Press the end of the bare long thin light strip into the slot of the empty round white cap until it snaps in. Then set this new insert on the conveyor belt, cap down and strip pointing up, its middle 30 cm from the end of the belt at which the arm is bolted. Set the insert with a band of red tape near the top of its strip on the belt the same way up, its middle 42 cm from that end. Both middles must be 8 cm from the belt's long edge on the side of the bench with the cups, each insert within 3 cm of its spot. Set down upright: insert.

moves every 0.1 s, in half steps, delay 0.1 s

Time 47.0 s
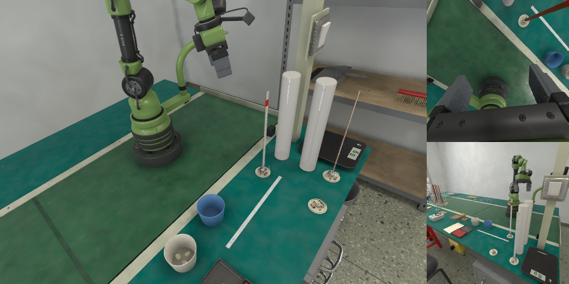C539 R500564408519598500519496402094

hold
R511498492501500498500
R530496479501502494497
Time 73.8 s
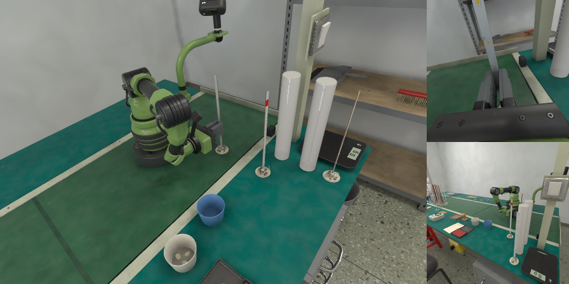C539 R496614410571500570570500429009

hold
hold
R500502500500500500527
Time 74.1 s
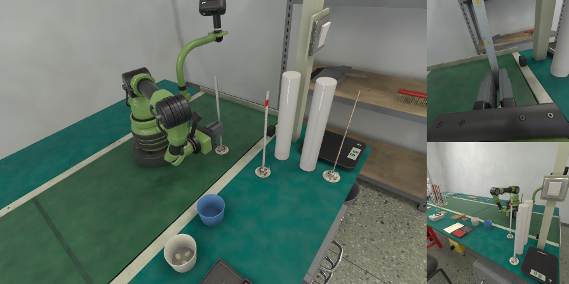C539 R495614410571500570570500429009

hold
hold
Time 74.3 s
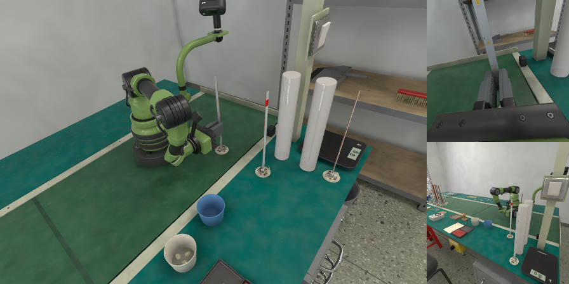C539 R495614410571500570570500429019

hold
R495494491497500501500
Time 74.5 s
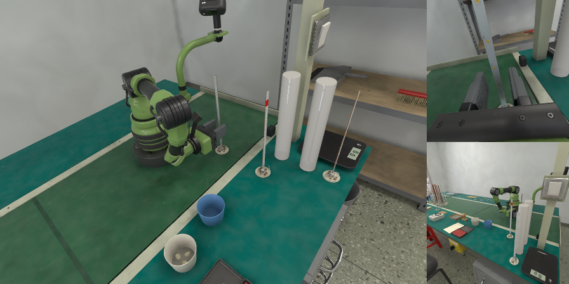C539 R495614410571500570570500429036

R487484476496500503500
R477468459493498510500
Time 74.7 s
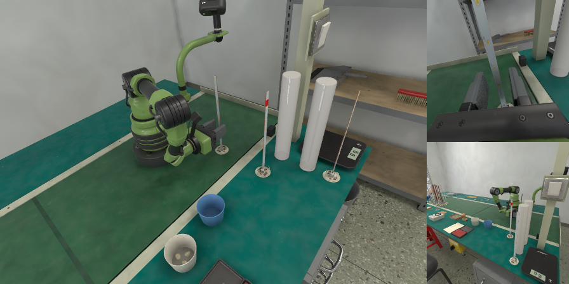C539 R495614409571501570570500429036

R474454442486498520500
R475446435479498530500
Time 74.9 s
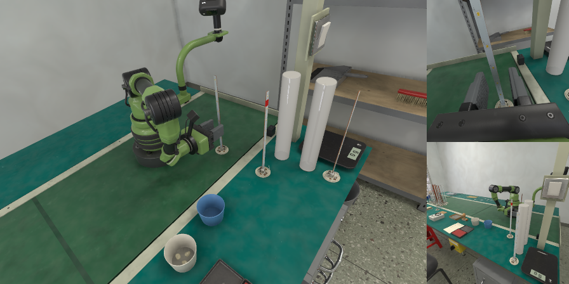C539 R493611405571505570571500429036

R480448433475502535500
R489450438474504536500
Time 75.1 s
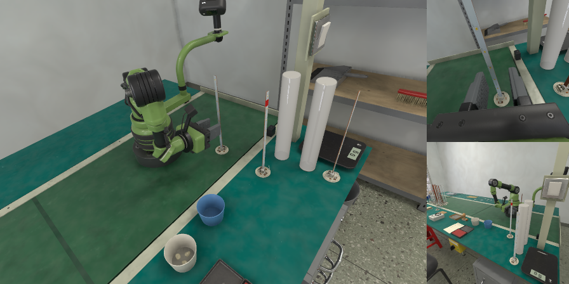C539 R491606399569517570571502429036

R500452438476506537500
R514450442477506535503
